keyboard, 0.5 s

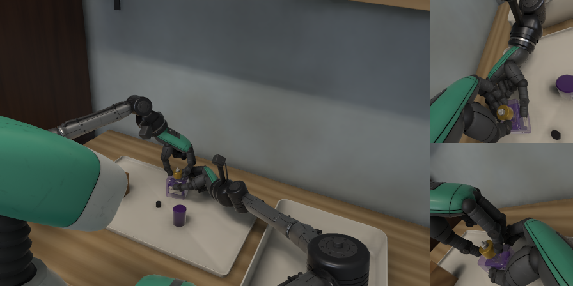R -49 585 814, -89 41 19, 21 0 98, 34, tips 15 20 124, 24 69 125, 6 70 125, -10 43 56, -22 42 51. L -59 553 814, -1 100 -1, -99 -1 -16, 22, tips 14 -28 124, 24 -67 125, 6 -65 125, -10 -40 59, -21 -39 54. Base. Camera 638, 4 48 87, 100 -9 0

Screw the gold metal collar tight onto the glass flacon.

R> x15 L> f1 q54 j1 z9 thumb 1 5 0 index 0 -3 0 middle -1 -6 0 ring 0 -1 5 little 0 0 4
